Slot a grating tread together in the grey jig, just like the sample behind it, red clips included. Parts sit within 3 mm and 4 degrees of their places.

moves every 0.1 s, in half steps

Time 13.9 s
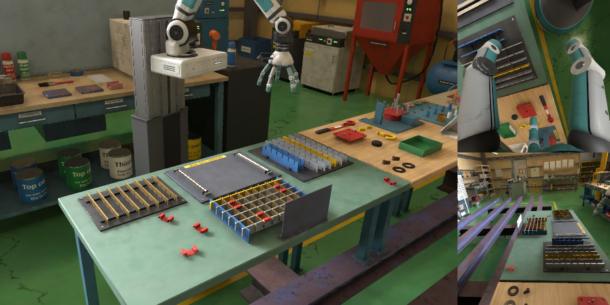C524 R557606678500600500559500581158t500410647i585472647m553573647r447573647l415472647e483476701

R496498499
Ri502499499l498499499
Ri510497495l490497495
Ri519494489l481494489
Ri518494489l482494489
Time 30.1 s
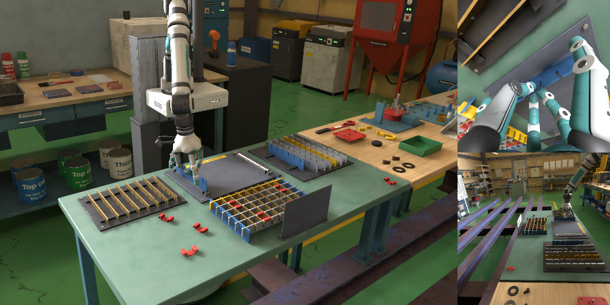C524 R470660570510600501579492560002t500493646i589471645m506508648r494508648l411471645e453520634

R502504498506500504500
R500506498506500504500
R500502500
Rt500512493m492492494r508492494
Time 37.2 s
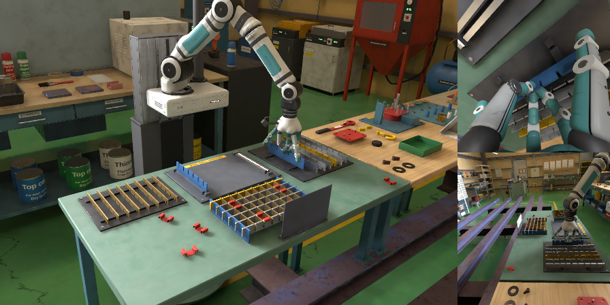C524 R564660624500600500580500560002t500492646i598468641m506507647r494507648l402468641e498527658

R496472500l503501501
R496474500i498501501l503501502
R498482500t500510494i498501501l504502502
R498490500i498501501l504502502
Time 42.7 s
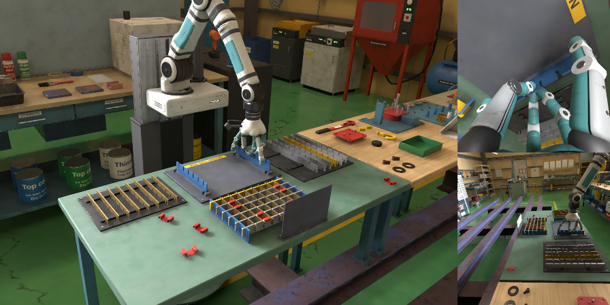C524 R528659613505600499579497561002t500492646i589471645m506507647r494507648l411471645e479516655

R494496502500500496500
hold
R498496500502500500500
R500500500504500502500
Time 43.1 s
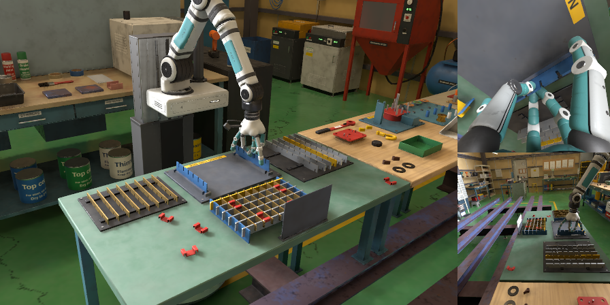C524 R528659613505600500579496561002t500492646i589471645m506507647r494507648l411471645e478516655

R500502498504500504500
R500502498504500504500
R500504498504500502500
R500504496504500502500
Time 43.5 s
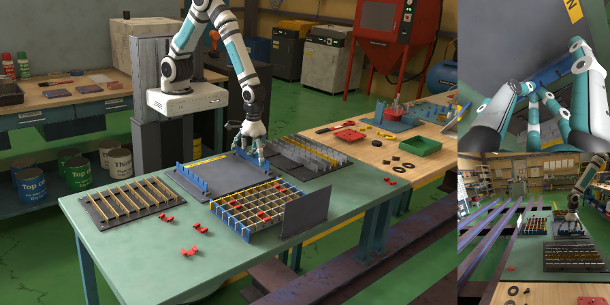C524 R528660613503600503579496561002t500492646i589471645m506507647r495507647l411471645e480517653

R500506496
R500506496502500502500
hold
hold
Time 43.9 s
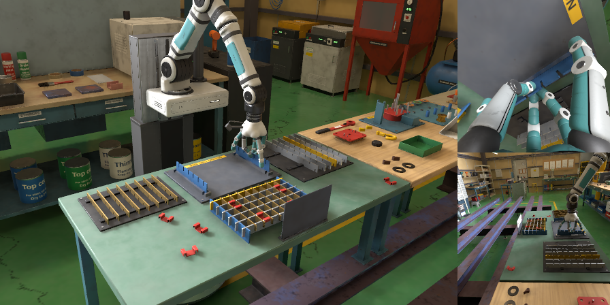C524 R528660613502600505580496561002t500492646i589471645m506507647r495507647l411471645e480518652

hold
R498500500500500498500
R498498500500500496500
R496496500m492491493r506492494
hold
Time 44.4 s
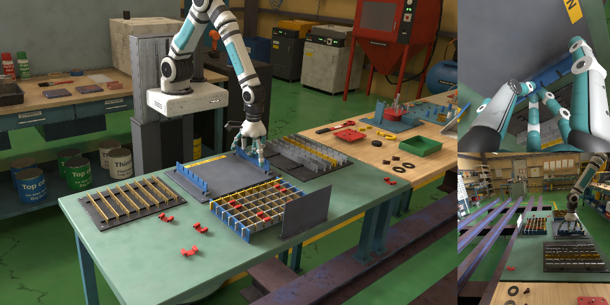C524 R528660613503600505579495560002t500492646i589471645m506507647r494507647l411471645e480517652

R498500498502500500500
R500502498504500502500
R500502498504500504500
R500504496504500502500
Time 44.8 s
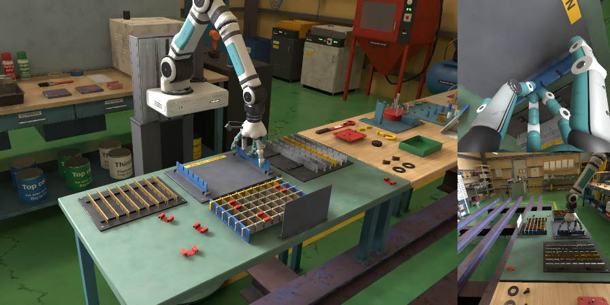C524 R528660613502600507580494560002t500492646i589471645m506507647r495507647l411471645e480518651

hold
R500504496
R500504498500500500500
hold
hold
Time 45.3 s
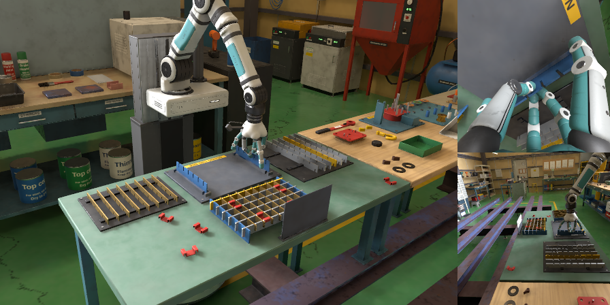C524 R528660612501600508580494560002t500492646i589471645m507507647r495507647l411471645e481519651

R498502498m491491493r505492495
R498498500498500500500
R498494502
hold
R496498500
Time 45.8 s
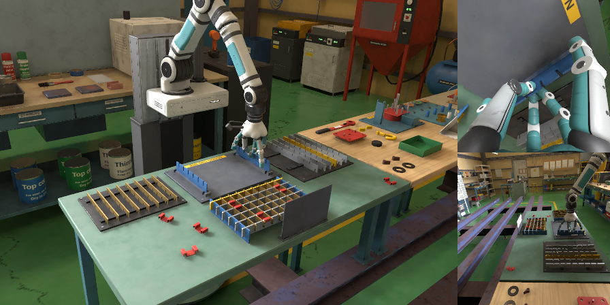C524 R529660613501600507580495560002t500492646i589471645m506507647r494507647l411471645e481518651

R496500498502500502500
R498502498504500504500
R500506498506500504500
R500506496506500504500
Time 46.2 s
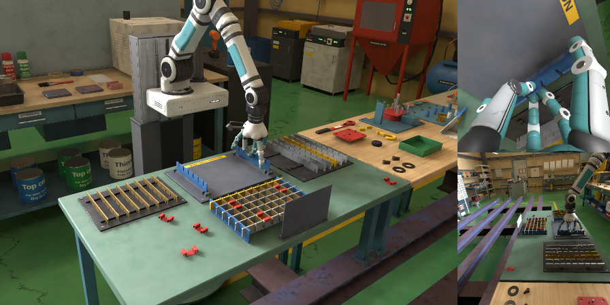C524 R528660612499600510580495560002t500492646i589471645m506507647r494507647l411471645e482520650

R500506496m490491493
hold
R500504498
Rr504492495
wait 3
R498498500
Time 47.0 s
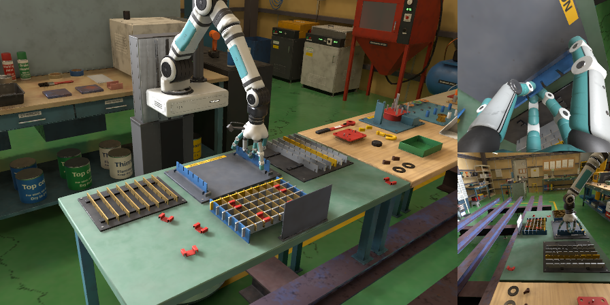C524 R529661612498599512580495560002t500492646i589471645m506507647r494507647l411471645e483520649

R496494500500500498500
R496496500
hold
R498500500502500502500
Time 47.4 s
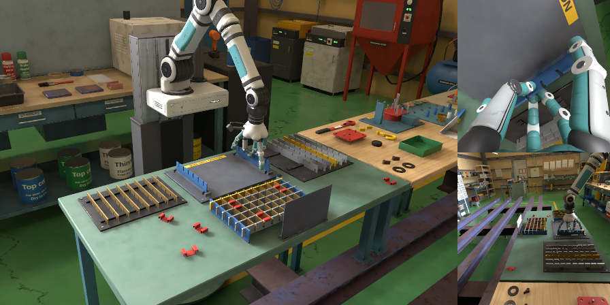C524 R529661612498599512580494560002t500492646i589471645m505507647r493507648l411471645e482520650

R498502498504500504500
R500504498504500504500
R500506498504500502500
R500506496504500502500
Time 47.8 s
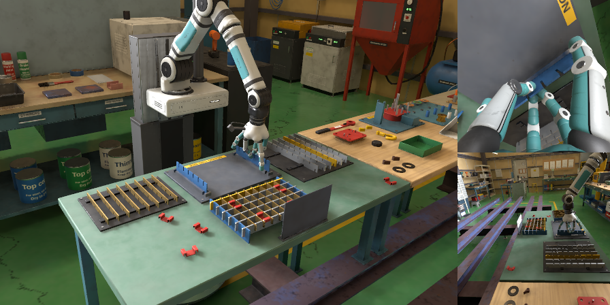C524 R529661612496599515580494560002t500492646i589471645m505507647r494507647l411471645e483521648

R500506496
hold
R500504498500500500500m490491492
hold
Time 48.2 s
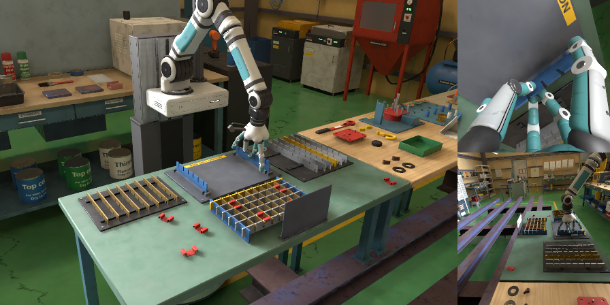C524 R529661612495599516580494560002t500492646i589471645m505507647r494507647l411471645e484522647

hold
R498500500
R496496502
R496494502498498500500
hold
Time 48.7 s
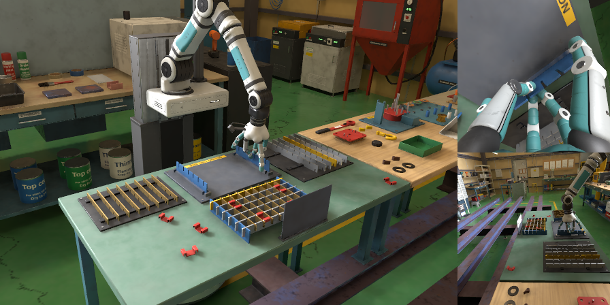C524 R529661612494599516580495560002t500492646i589471645m505507647r493507648l411471645e484522648

R498496500500500500500
R498500500502500502500
R498504498504500504500t499509495r507491495
R500504498506500504500
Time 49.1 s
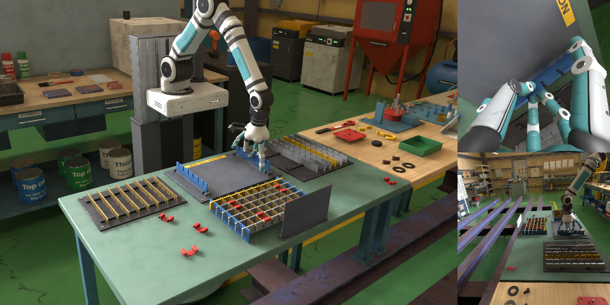C524 R529661612493598517580495560002t500492646i589471645m505507647r493507648l411471645e485523647

R500506496506500504500t499509495m491490492r506492495
hold
R500506498t499509495r508491493
hold
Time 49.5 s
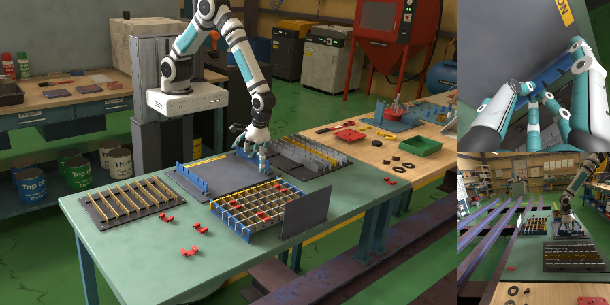C524 R529662612491598520580495560001t500492646i589471645m506507647r494507647l411471645e486524646

R498504498
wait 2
R498502500
R496500502
R496498502t499510494m493491494
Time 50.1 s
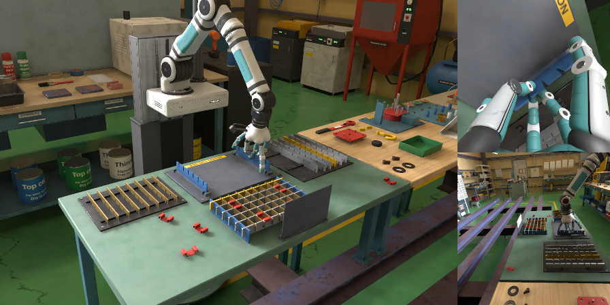C524 R529662612491598520580495560001t500492646i589471645m506507647r494506647l411471645e486524646

R494498502t499510494
R494498504t499510494r508491493
R496500502498500498500t499510494
R496500502t499510494
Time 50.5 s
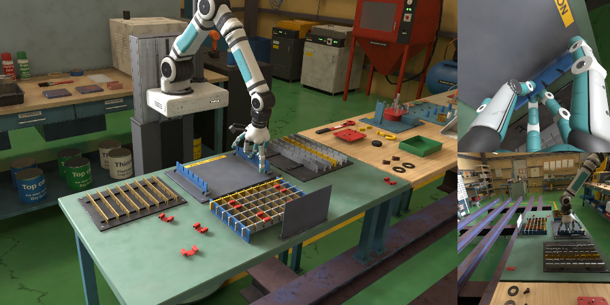C524 R529662612492598519580495560002t500491646i589471645m506507647r494506647l411471645e485524646

R496502502498500498500t499510494
R496502502496500498500
R496502500
R496502500498500498500
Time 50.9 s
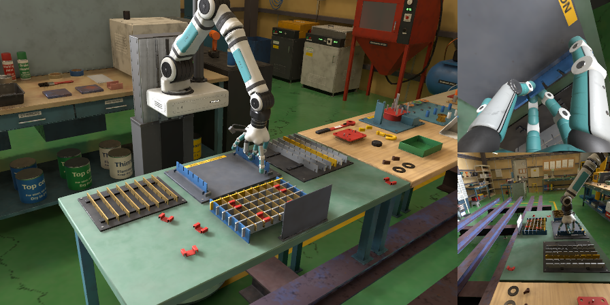C524 R529663612493598517580495560002t500491646i589471645m505507647r494506648l411471645e485523646

R496502500498500498500
R496502500498500498500
R498502502498500498500
hold
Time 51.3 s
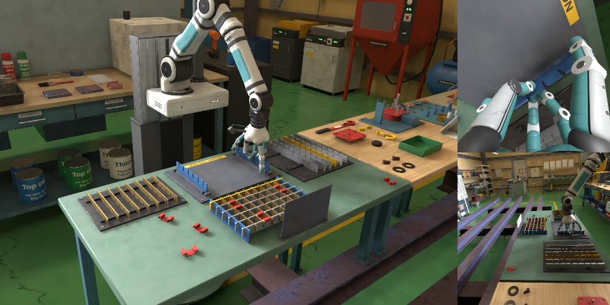C524 R529663612494599516580495560001t500492646i589471645m506507647r494507647l411471645e485523647

R496500500
hold
R498498500
hold
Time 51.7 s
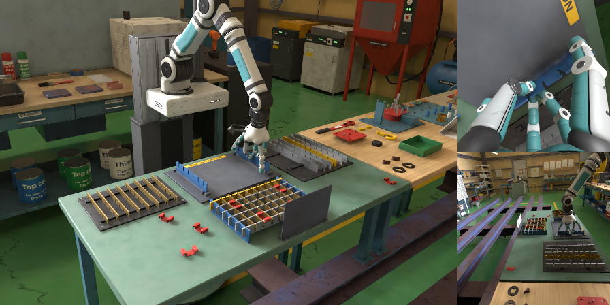C524 R529663612494599516580495560001t500492646i589471645m506507647r494507647l411471645e485523647

hold
hold
R498496500
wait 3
R498498500t500508495m495493494r506493494
R496500500t500503498m499497498r501497498
R496502500t500499500m501500500r499500500
Rm502500500r498500500
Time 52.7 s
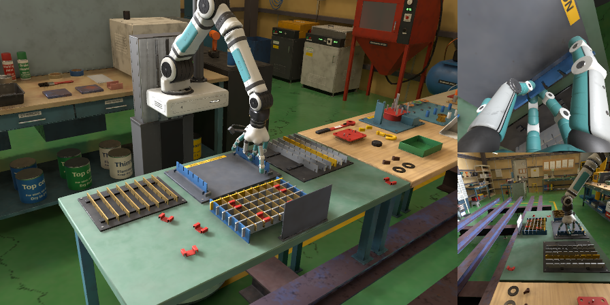C524 R529663612494599516580495560004t500490647i589471645m507508647r493508648l411471645e485523647

Rt500499500m501501500r498501500
Rt500499500m501501500
Rt500497500m502502500r499502500
Rt500494500i507498497m504506499r497506499l493498497
Rt500495500i513496492m503504499r498505499l485495491
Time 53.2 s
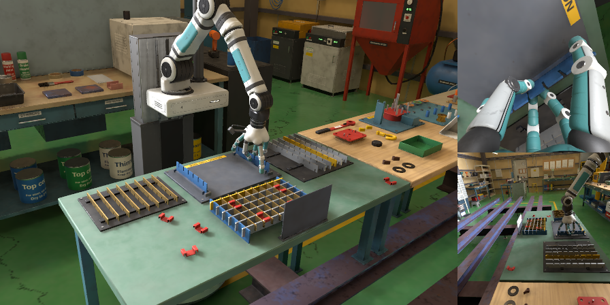C524 R529664612494599516580495560009t500488647i590471645m508509647r491509648l411471645e485523647

Rt500498500i516495489m501503500r499503500l484495491
R498496500i515495489r500501500l486495490
R498482500m499500500r501500500l490496492
R498464502i507498494
